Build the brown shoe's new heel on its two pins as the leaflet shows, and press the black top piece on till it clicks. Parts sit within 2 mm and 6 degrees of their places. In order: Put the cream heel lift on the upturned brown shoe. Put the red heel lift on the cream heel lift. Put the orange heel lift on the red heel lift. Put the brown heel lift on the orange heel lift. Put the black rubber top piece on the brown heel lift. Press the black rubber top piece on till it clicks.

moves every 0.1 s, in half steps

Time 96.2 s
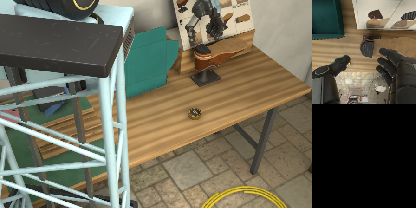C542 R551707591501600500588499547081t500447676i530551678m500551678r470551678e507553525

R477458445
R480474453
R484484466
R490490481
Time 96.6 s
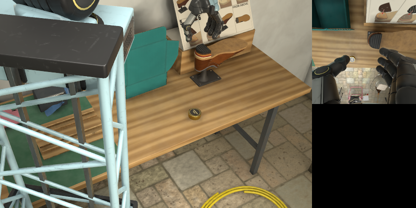C542 R547700581501600500588499547081t500447676i530551678m500551678r470551678e506539523

R497496492
hold
hold
hold
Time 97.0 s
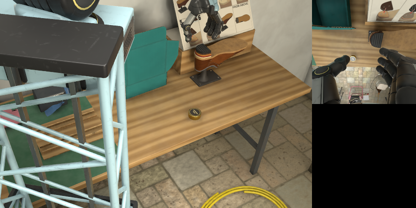C542 R547699579500600500588500547081t500447676i530551678m500551678r470551678e506538522

hold
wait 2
R500498502
hold
hold
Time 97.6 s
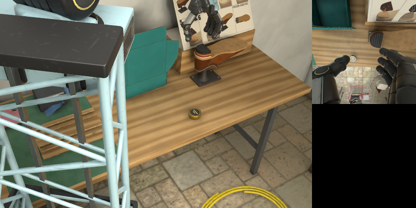C542 R547699580500600500588500547081t500447676i530551678m500551678r470551678e506539522

hold
hold
hold
hold
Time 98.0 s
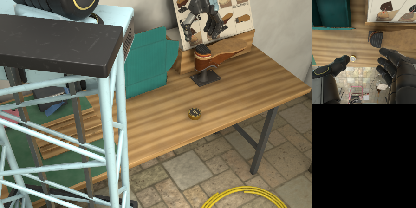C542 R547699580500600500588500547081t500447676i530551678m500551678r470551678e506539522

hold
hold
hold
hold
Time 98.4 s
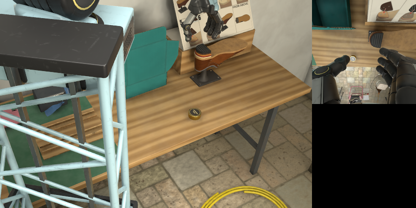C542 R547699580500600500588500547081t500447676i530551678m500551678r470551678e506539522

done
